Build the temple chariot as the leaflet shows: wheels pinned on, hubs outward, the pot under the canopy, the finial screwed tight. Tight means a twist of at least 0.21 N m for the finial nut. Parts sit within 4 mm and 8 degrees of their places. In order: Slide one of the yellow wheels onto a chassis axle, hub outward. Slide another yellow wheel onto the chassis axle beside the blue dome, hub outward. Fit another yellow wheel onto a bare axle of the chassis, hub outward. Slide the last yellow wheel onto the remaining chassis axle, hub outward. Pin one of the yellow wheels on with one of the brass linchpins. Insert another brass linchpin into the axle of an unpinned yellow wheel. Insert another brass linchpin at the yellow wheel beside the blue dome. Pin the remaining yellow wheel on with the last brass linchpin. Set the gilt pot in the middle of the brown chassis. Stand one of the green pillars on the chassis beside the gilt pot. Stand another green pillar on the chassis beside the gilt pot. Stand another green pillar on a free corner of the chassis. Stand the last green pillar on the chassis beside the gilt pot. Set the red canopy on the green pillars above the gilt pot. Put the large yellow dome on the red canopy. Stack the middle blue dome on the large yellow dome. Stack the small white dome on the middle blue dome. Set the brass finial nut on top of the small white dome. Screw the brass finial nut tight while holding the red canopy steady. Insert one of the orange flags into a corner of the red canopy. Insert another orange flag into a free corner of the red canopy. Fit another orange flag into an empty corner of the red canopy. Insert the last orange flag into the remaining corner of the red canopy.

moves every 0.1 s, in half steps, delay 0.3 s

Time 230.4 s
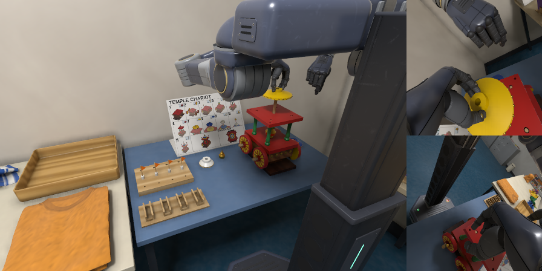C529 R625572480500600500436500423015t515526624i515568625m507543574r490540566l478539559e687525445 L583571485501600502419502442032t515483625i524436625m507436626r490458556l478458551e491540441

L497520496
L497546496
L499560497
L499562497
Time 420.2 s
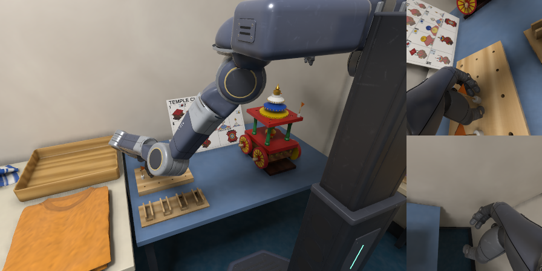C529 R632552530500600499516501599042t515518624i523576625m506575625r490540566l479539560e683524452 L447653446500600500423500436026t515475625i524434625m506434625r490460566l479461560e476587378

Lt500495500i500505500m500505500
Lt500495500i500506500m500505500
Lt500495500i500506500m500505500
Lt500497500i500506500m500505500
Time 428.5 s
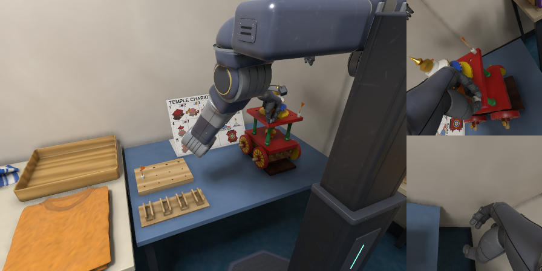C529 R632552530500600499516501599042t515518624i523576625m506575625r490540566l479539560e683524452 L571596460500600503421502439004t515464624i523446625m505444625r490457556l478458551e497590409

L499504497t501485495m500510495
hold
L499504497
L499500497
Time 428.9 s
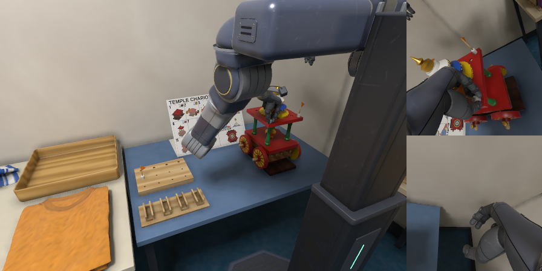C529 R633552530500600499516501599042t515518624i523576625m506575625r490540566l479539560e683524452 L571596460500600504421503438004t514463624i523446625m505443625r490457556l478458551e497591408

hold
hold
hold
L499498497
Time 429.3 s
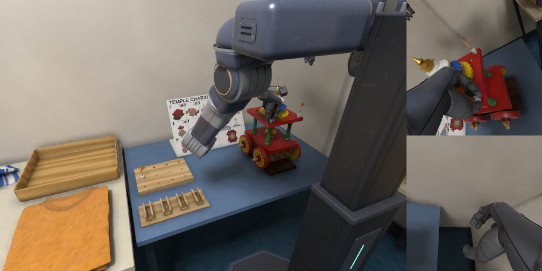C529 R632552530500600499516501599042t515518624i523576625m506575625r490540566l479539560e683524452 L571596460500600504421503438004t515463624i523446625m505444625r490457556l478458551e497590408

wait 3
Lt501486495
Lt500493498i499504499m500505498
L499500497t500501500i500499500m500499500
Lt500502500i500498500m500498500
Lt500503500i500497500m500497500
Lt500503500i500497500m500496500
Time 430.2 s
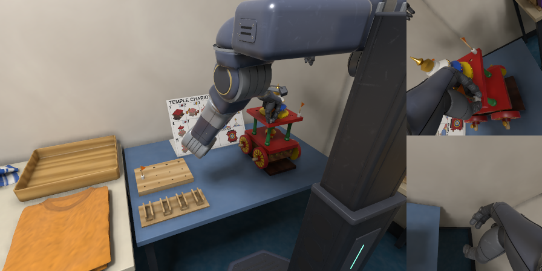C529 R632552530500600499516501599042t515518624i523576625m506575625r490540566l479539560e683524452 L571596460500600504421503438005t515464624i523445626m505443625r490457556l478458551e497590408

Lt500508500i500490500m500491500r500502502l500501502
Lt500515500i500483500m500485500r500501503l501502503
Lt501514500i500484500m501486500r500502507l501502506
Ll500501503
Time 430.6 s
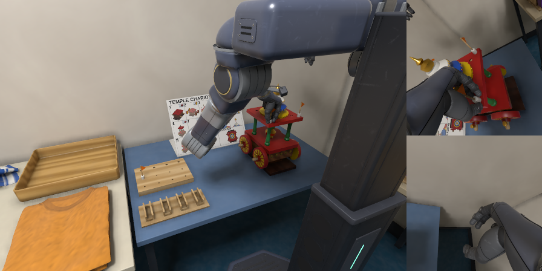C529 R633552530500600499516501599042t515518624i523576625m506575625r490540566l479539560e683524452 L571596460500600504421503438012t514468625i523442626m505439626r490457556l478458551e497590408

Ll500500502
Lt500501500r500500502l500500502
Lr500500502
Lr500500502
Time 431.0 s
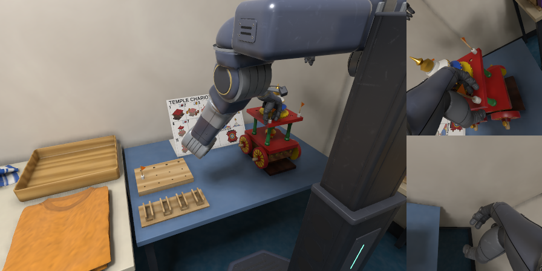C529 R633552530500600499516501599042t515518624i523576625m506575625r490540566l479539560e683524452 L571596460500600504421503438043t515482625i524425626m506424626r490460562l478460556e497590408

Lr500500502l501500502
L499492497
L497480496r500500501
L497464496
L499450497l500501500
L500440496
